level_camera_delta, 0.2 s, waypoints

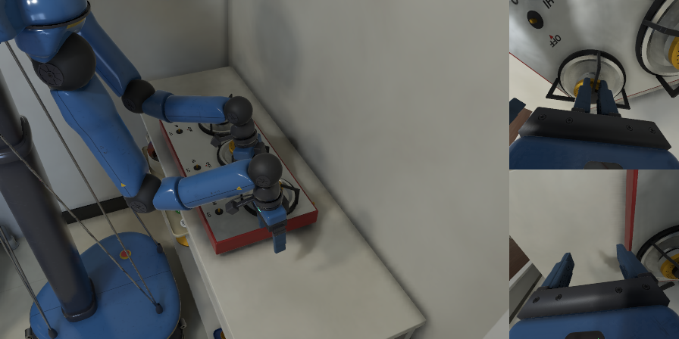R 74 861 680, 12 99 -2, -40 6 91, 80. L 32 867 900, 23 97 -9, 36 0 93, 16. Base. Camera 1007, 2 68 73, 100 -4 0

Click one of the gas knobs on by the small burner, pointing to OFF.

R500500500500500500500 L498479506500499500500 B500500500
